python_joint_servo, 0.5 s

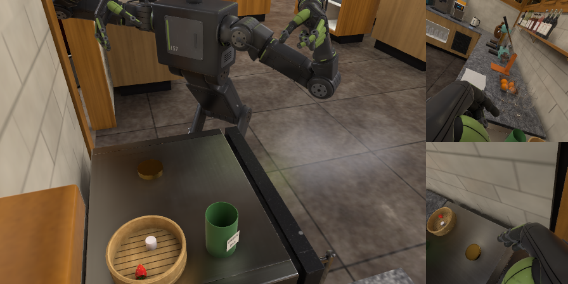R joints 105 47 -57 133 -89 88 -42, 351 -52 342, 8 78 -62, 86 -37 -36, 96, tips 15 -12 123, 21 106 124, 4 106 125, -13 107 122, -28 104 102. L joints -3 65 78 134 72 -102 93, 310 459 390, 82 -35 -45, -42 -91 -7, 25, tips 15 -19 124, 15 -75 125, 6 -44 74, -10 -40 66, -21 -39 60. Torso joints 419. Camera 1049 650 640, -70 -39 -60, -48 87 0
right.servo_j([1.828, 0.821, -0.989, 2.325, -1.545, 1.543, -0.729])
right.gripper.move(0.096)
right.move_thumb(0.015, -0.012, 0.123)
right.move_index(0.021, 0.106, 0.124)
right.move_middle(0.004, 0.106, 0.125)
right.move_ring(-0.013, 0.107, 0.122)
right.move_little(-0.028, 0.104, 0.102)
left.servo_j([-0.050, 1.140, 1.360, 2.342, 1.260, -1.774, 1.621])
left.gripper.move(0.025)
left.move_thumb(0.015, -0.019, 0.124)
left.move_index(0.015, -0.075, 0.125)
left.move_middle(0.006, -0.044, 0.074)
left.move_ring(-0.010, -0.040, 0.066)
left.move_little(-0.021, -0.039, 0.060)
torso.move(0.419)

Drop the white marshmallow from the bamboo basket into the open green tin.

right.servo_j([1.827, 0.821, -0.989, 2.326, -1.546, 1.543, -0.729])
left.servo_j([0.017, 1.115, 1.246, 2.279, 1.238, -1.744, 1.591])
left.gripper.move(0.026)
left.move_ring(-0.010, -0.041, 0.066)
